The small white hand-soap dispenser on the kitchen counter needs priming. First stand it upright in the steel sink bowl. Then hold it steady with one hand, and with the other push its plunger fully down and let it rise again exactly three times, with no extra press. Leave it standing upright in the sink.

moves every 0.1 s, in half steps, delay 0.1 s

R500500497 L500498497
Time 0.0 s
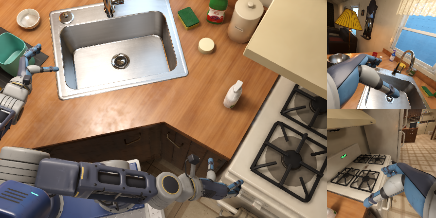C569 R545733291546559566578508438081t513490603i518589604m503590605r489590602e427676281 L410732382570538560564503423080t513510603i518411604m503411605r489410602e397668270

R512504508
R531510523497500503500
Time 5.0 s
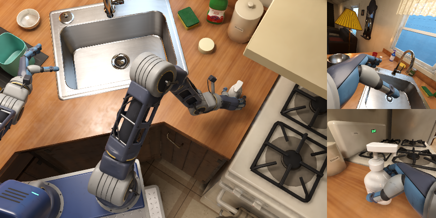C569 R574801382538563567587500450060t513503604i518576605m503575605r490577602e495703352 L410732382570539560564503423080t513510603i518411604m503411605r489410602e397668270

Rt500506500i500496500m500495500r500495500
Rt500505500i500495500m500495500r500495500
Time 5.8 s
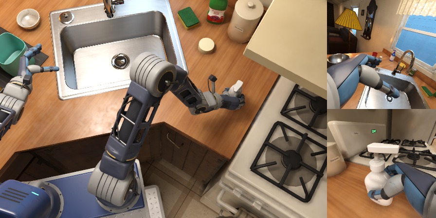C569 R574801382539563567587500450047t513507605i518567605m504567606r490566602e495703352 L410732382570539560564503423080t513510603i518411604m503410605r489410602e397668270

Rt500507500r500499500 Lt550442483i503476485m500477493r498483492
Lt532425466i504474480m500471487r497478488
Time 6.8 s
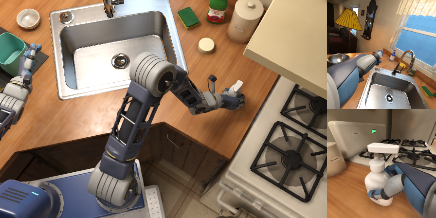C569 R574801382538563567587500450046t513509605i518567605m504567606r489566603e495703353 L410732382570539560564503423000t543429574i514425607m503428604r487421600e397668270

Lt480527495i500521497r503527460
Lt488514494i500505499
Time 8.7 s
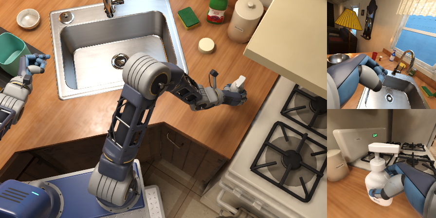C569 R570790383535563569589499455043t513511605i517566605m503566605r489566602e489694346 L410732382570539560564503423000t518463567i514460605m505463562r492466556e397668270

R419486529501468502500
R413486531501464502500
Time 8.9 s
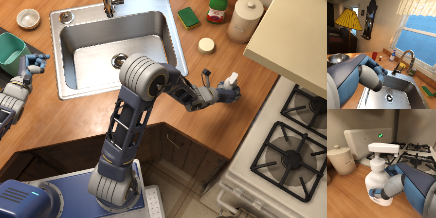C569 R562789386528563572593500464043t513511605i517566605m503566605r489566602e487691343 L410732382570539560564503423000t518463567i514460605m505463562r492466556e397668270

R413486531500464500500t501536488m501488497
R413486531500464500500
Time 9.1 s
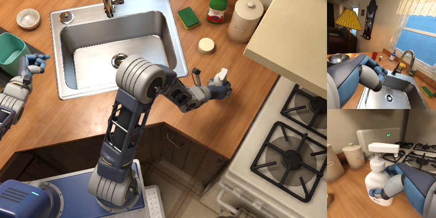C569 R552788390518563575597500477043t513511605i517566605m503566605r489566602e486688341 L410732382570539560564503423000t518463567i514460605m505463562r492466556e397668270

R417488530500462500500
R419488529500462500500
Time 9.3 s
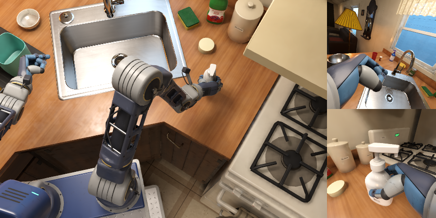C569 R545787393510563577599500487043t512511604i517566605m503566605r489566602e485687340 L410732382570539560564503423000t518463567i514460605m505463562r492466556e397668270

R420490527500464500500
R423490527501464502500
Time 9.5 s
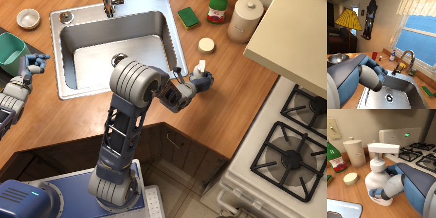C569 R533786397496563577600500505043t512511604i517566605m503566605r490566602e483685337 L410732382570539560564503423000t518463567i514460605m505463562r492466556e397668270

R426492528501462502500
R430494526500462500500
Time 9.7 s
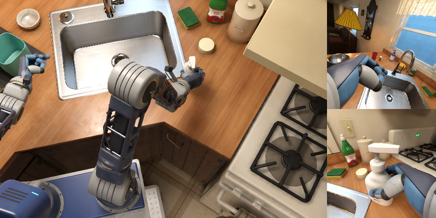C569 R524786401485563576598500519043t512511604i517566605m503566605r490566602e483684336 L410732382570539560564503423000t518463567i514460605m505463562r492466556e397668270

R432494525500464500500
R433494527500464500500
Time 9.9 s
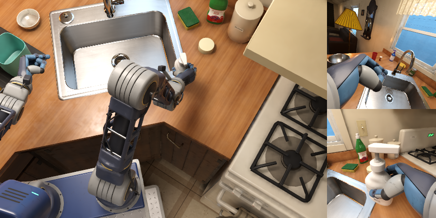C569 R517785404475563573595500532043t512511604i517566605m503566605r490566602e483684335 L410732382570539560564503423000t518463567i514460605m505463562r492466556e397668270

R434494525500464500500
R434496525500462500500
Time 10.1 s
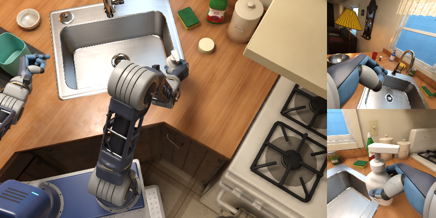C569 R511785406468563570591500542043t512511604i517566605m503566605r490566602e483684335 L410732382570539560564503423000t518463567i514460605m505463562r492466556e397668270

R433498527501462502500
R433498527501464502500
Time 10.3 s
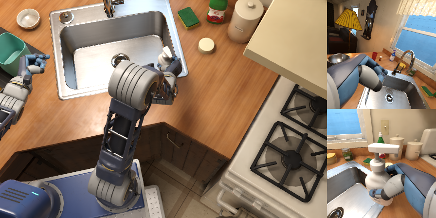C569 R503785409458564565584500554043t512511604i517566605m503566605r490566602e484684335 L410732382570539560564503423000t518463567i514460605m505463562r492466556e397668270

R430496526500464500500
R426496528500464500500
